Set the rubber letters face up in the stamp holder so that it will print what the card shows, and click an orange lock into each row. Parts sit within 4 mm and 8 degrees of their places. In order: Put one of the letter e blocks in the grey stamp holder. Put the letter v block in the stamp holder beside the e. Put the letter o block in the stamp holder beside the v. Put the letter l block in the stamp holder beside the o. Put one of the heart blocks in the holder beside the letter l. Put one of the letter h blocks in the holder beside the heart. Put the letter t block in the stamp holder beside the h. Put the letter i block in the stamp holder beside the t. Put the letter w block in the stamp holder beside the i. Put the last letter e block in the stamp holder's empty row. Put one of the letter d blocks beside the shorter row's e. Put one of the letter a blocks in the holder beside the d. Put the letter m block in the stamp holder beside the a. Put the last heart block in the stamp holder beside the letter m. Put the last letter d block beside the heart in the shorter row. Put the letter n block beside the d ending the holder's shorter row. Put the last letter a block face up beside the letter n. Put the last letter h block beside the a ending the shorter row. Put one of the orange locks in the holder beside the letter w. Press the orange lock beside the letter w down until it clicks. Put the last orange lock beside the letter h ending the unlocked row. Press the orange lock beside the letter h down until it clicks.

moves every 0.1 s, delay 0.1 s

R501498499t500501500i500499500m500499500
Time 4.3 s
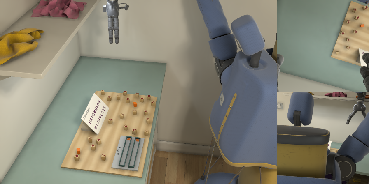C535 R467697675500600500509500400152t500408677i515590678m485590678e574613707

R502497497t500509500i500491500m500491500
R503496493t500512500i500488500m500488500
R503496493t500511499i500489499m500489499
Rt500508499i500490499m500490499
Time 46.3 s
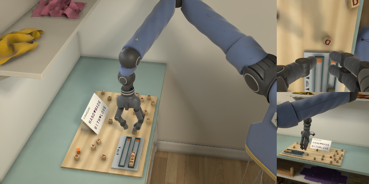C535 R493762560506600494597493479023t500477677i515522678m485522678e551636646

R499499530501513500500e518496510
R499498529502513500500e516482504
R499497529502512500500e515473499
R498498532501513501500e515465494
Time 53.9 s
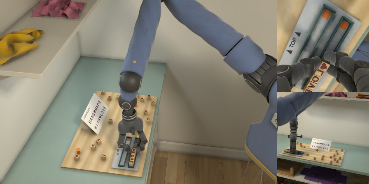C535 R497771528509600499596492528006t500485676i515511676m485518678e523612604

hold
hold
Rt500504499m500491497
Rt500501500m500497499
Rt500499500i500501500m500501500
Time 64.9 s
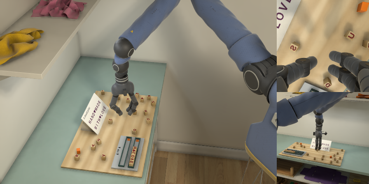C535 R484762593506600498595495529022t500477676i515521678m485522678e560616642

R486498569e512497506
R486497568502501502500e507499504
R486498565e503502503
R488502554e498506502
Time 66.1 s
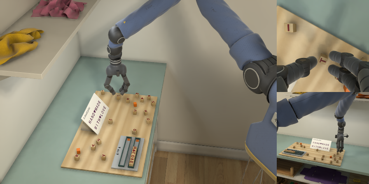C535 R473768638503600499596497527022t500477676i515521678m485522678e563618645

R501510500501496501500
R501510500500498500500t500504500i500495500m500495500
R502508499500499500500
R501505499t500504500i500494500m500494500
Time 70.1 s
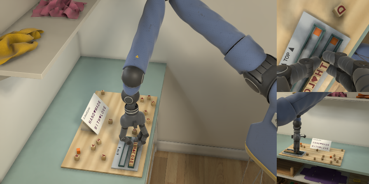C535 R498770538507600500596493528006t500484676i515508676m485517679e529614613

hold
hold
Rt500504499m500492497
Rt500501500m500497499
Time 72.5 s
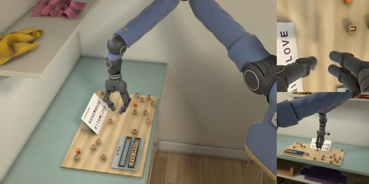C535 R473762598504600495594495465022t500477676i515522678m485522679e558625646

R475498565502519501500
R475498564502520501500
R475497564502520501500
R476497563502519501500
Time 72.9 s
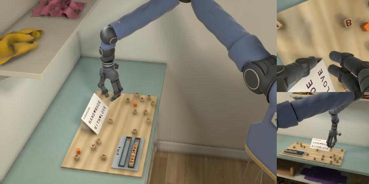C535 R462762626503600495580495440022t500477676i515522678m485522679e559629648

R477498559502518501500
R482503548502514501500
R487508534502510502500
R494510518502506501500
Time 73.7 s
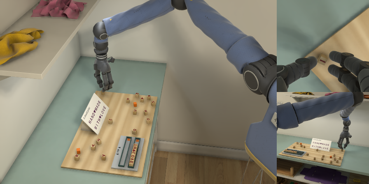C535 R453768649501600497563497423022t500477676i515522678m485522679e555637649

hold
hold
R501502499500501500500
R501506499
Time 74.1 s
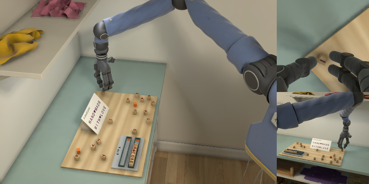C535 R453768649500600497563498422022t500477676i515522678m485522679e555637649

R502509499500501500500
R502510499t500504500i500496500m500494499
R502507499t500505500
R502504500i500496500m500494499
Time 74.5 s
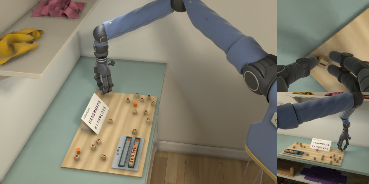C535 R453773649501600497562497422016t500480676i515519678m485518678e554640649

Rt500505500i500496500m500495500
R501499499t500499500i500496500m500501500
Rt500501500i500501500m500499500
Rt500504498i500499499m500497498
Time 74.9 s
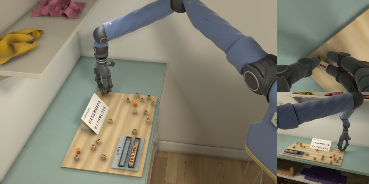C535 R452774649501600497562497422013t500481677i515516678m485517678e554641649

Rt500506498i500498499m500495498
hold
R503497500
hold
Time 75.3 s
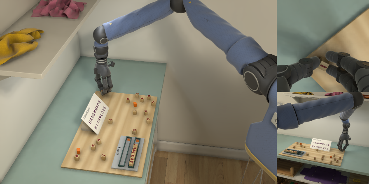C535 R453774649501600497562497422010t500483676i515514677m485517678e554641649

Rm500495499
hold
hold
R504491496500499500500t500506498i500497499m500492497
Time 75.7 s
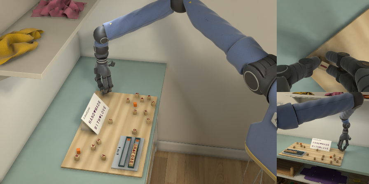C535 R453774649501600497562497422010t500483676i515514677m485517678e554641649

R507482489500497500500t500507498
R512471475500493500500i500497499m500491497
R519466461500488500500
R525474449499483500500m500490497
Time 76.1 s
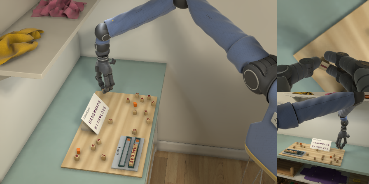C535 R457764639500600497570498429007t500484676i515511676m485517678e559632649

R528487441499480499500t500507498i500499500
R529496438499480498500e499488494
R529499438499480498500e496491494
R529499437498479499500e495495495
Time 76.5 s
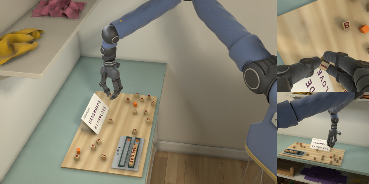C535 R469761613502600498588497452006t500485676i515510676m485517679e561624647

R529499437498479499500e492497494
R530500437498479498500
R530499437498479498500
R529499437499480499500
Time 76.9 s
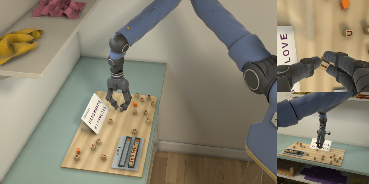C535 R481761586505600497598495482006t500485676i515510676m485517679e557621643

R529499436499480499500
R529499437498479498500
R529500438498480498500
R525500445498482498500
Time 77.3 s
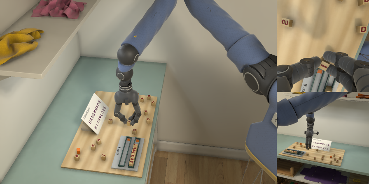C535 R494761560507600499599493512006t500485676i515510676m485517679e546617633

R521502454499485499500
R514509469499491499500
R507517481498495499500
R502517489
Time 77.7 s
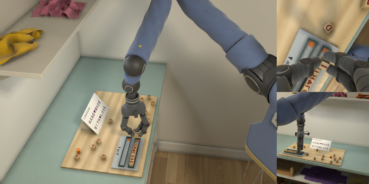C535 R500765545508600500596492528006t500485676i515510676m485517679e536614622

R500511493
R500504496
R501500498
hold
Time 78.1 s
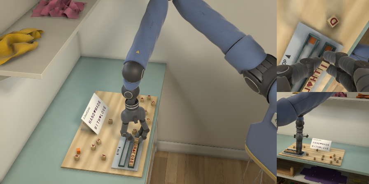C535 R499768544509600499596492528006t500485676i515510676m485517679e534616621

Rm500489496
hold
R501499499
R501499499
R500499500
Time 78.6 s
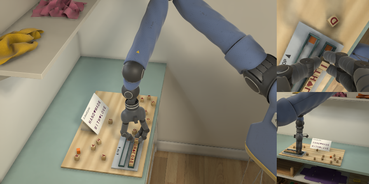C535 R499768543509600499596492528006t500485676i515510676m485517679e534616621

R500499500
hold
hold
hold
R502499498501499500500
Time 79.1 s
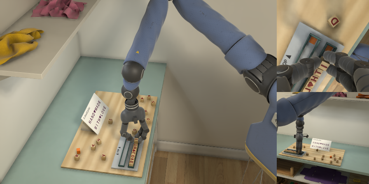C535 R499769544509600499596492528006t500485676i515510676m485517679e534616621

R501500497501498500500
R501501496
R501503497
R501503497
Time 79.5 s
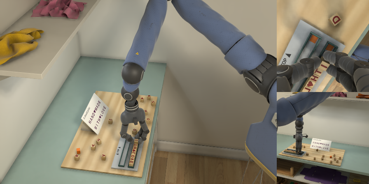C535 R499770542509600500595492530006t500485676i515510676m485517679e532616618

R501502498
R501501498
hold
hold
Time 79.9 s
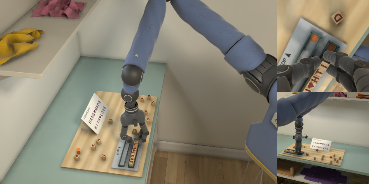C535 R499771542509600500595492530006t500485676i515510676m485517679e531616617

Rt500505498m500490496
Rt500502499m500496499
Rt500499500m500501500
R501498500t500498500i500502500m500502500
Rt500497500i500504500m500503500
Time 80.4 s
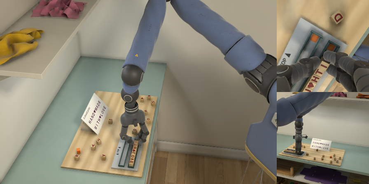C535 R499771542509600500595492530008t500483677i515510676m485518679e531616617

Rt500497500i500504500m500503500
hold
Rm500501500
Rt500498500i500501500
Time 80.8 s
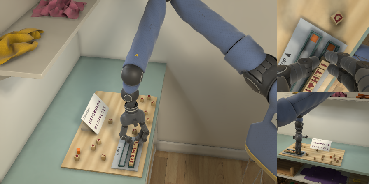C535 R499771542509600500595492530014t500481676i515514676m485521679e531616618

R501493499
R501486499t500495500i500502500m500501499
R501480500500501501500i500505501
R500478499500502501500t500498500i500506501
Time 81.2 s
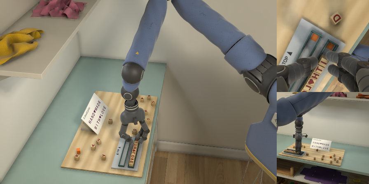C535 R499766542508600499595492529019t500477676i515516676m485522678e533614619

R493484497500510500500i500505502
R483493494500520499500
R472499491499532500500
R464500489499542500500
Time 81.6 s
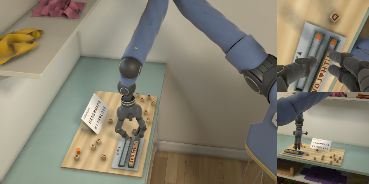C535 R491762539508600497600492501022t500477676i515521678m485522678e533614619

R460498488498547501500
R459497486498549501500
R460498486499550501500
R459498486499550502500
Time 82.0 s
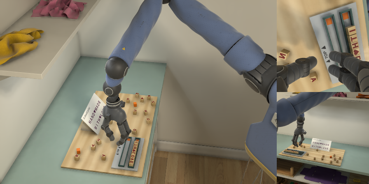C535 R473762534503600491575492434022t500477676i515521678m485522678e528619616

R459498486499550502500
R459498487500549502500
R458499486500549502500e480511480
R458499486500550502500e479512477
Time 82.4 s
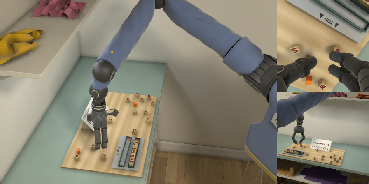C535 R454762528494600493510493401022t500477676i515521678m485522678e520622608

R460499486500549502500
R462498486501547502500
R469501488501538502500
R478505491500528502500
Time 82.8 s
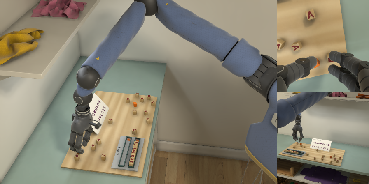C535 R437763523490599500446494416022t500477676i515521678m485522678e511625594

R488508496500516501500
R496509499500506501500
R501505499
R502500500500500501500
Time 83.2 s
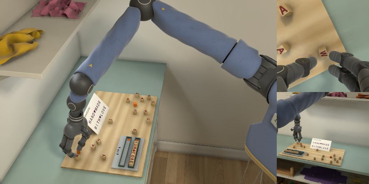C535 R433767522489599501434494425022t500477676i515521678m485522678e508627591

hold
hold
R500503499500501501500
R500507498
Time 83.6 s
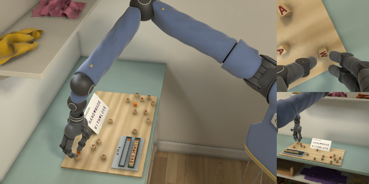C535 R433768522488599501433493426022t500477676i515521678m485522678e508628591

R500510498
R501511499t500504500i500496500m500496500
R501509500i500495500m500495500
R501505500t500504500i500495500m500495500
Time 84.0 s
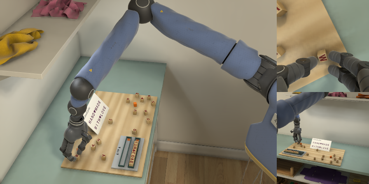C535 R433773521488599502433493426017t500480676i515519678m485519678e507630590

R502502500t500504500i500495500m500495500
Rt500504500i500496500m500495500
Rt500501499i500498499m500499499
Rt500503499i500496498m500499499
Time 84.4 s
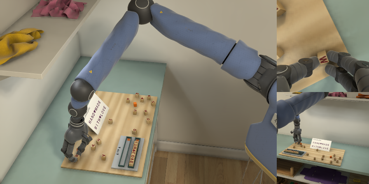C535 R433774521488599501433493426011t500482677i515517679m485514678e506630590

R501497499t500505497i500494497m500498498
R502491500500497500500t500507497i500493497m500496498
R505483501500492500500
R512472504499481500500t500506498i500492497e512491518
